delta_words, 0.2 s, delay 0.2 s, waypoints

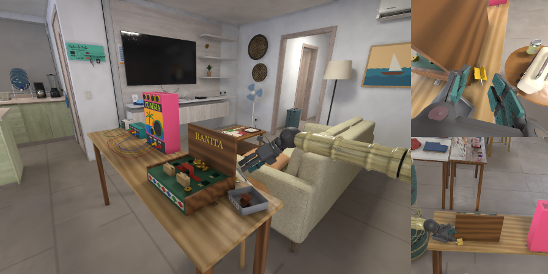R 193 391 784, -67 69 27, 67 42 61, 50. Base. Camera 432, 0 30 95, 100 0 0

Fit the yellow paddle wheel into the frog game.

R left 24 down 12 away 48 tipnear 9 ccw 11 tipleft 10 B500500500
